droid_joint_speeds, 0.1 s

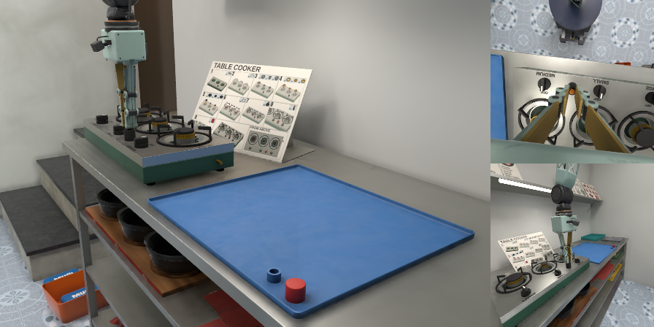R joints -3 33 123 1 24 4, 650 40 146, 0 1 -100, 2 100 1, 17. Torso joints 148. Base. Camera 191 -1209 427, 54 79 -30, 83 -56 0

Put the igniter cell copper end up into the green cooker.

[0.00, 0.00, 0.00, 0.00, 0.00, 0.00, 0.86, 0.000, 0.000, 0.000, 0.00]
